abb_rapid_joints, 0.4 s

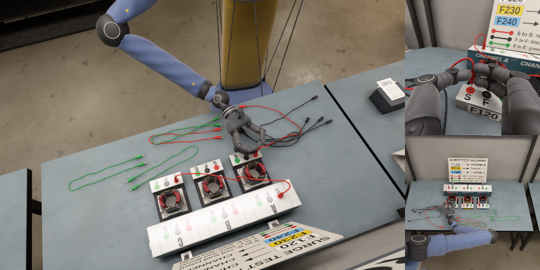R joints 51 55 -106 109 47 -20 143, 790 -195 87, 91 40 -13, 41 -91 4, 3, tips 0 -14 159, 15 11 160, -15 13 161. Torso joints 857. Base. Camera 1164 -423 992, -46 2 -89, 14 99 -5
MoveAbsJ [51.2,54.6,-105.9,108.7,47.5,-20.2,143.0], vmax, fine, tool0;
g_MoveTo 3.0;
Set_thumb [0.0,-13.5,158.6];
Set_index [15.2,10.7,159.7];
Set_middle [-15.2,13.3,160.9];
Set_torso [856.7];
Set_base [0.0,0.0,0.0];

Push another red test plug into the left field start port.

MoveAbsJ [49.7,53.6,-105.6,106.9,50.5,-17.6,142.5], vmax, fine, tool0;
g_MoveTo 0.0;
Set_thumb [0.0,-5.0,154.1];
Set_index [15.2,5.2,157.2];
Set_middle [-15.2,4.3,156.4];
Set_base [-0.1,0.0,0.0];
